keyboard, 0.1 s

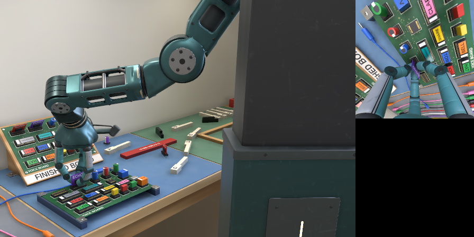R -238 427 914, -5 100 5, -19 4 -98, 1, tips 0 -6 151, 11 6 152, -6 4 151. Base. Camera 469, 1 28 96, 100 -2 0

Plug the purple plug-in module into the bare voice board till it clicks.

> d1 f5 z6 thumb 0 5 -3 index -5 -3 -5 middle 6 -3 -5
